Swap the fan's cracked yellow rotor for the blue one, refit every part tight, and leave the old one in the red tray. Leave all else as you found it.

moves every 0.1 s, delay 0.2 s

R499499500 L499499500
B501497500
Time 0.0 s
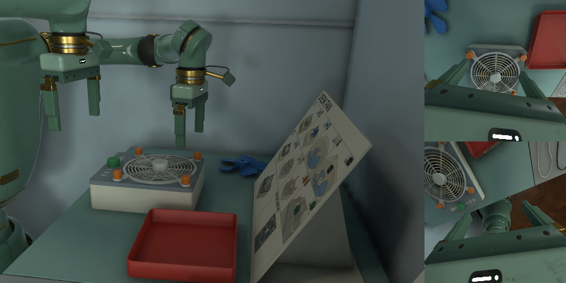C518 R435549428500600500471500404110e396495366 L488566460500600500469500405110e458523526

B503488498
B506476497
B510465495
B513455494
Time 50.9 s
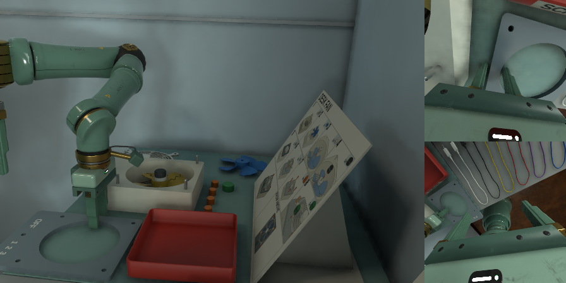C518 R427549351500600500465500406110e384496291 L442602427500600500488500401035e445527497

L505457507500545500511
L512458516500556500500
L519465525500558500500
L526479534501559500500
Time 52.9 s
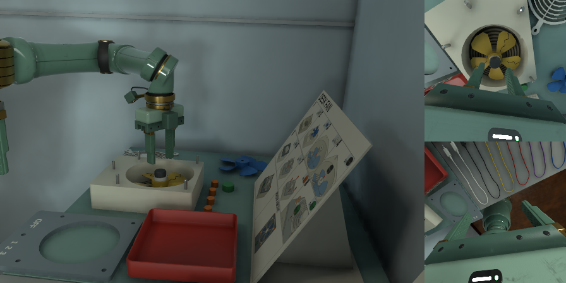C518 R427549351500600500465500406110e384496291 L471581462500600500581500559046e425527519

L500500500500513500500
hold
L499499500
hold
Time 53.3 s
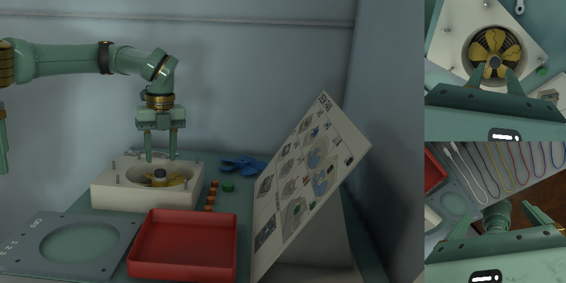C518 R427549351500600500465500406110e384496291 L471581462500600500595500531046e425528519

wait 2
L498506500500504500500
L497513499500509500500
L497518499500509500500
L498518500500506500500e500501500
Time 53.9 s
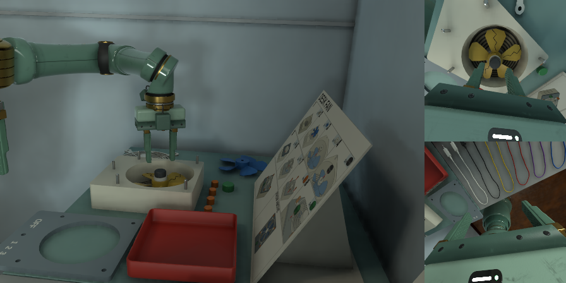C518 R427549351500600500465500406110e384496291 L470583462500600500596500527046e425529519

L499514500500503500500e500498501
L500508500
hold
L499501500
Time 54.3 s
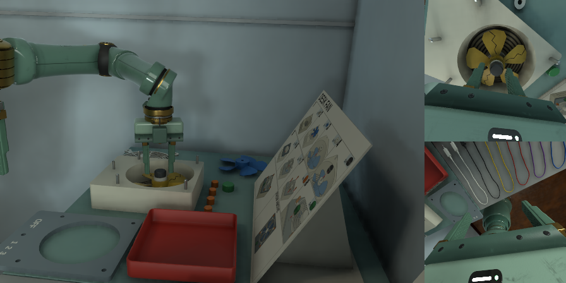C518 R427549351500600500465500406110e384496291 L470590462499600500598501520046e426529519

hold
L499499500500500499460
L500499500500500499460
L500499500500500500463
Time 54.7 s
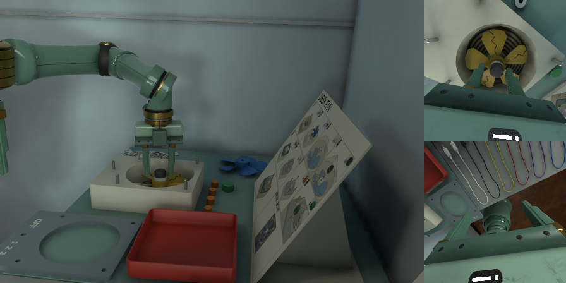C518 R427549351500600500465500406110e384496291 L470591462500600500598500520046e425529519

hold
hold
hold
L499499500500477500500
L499499499500454500500
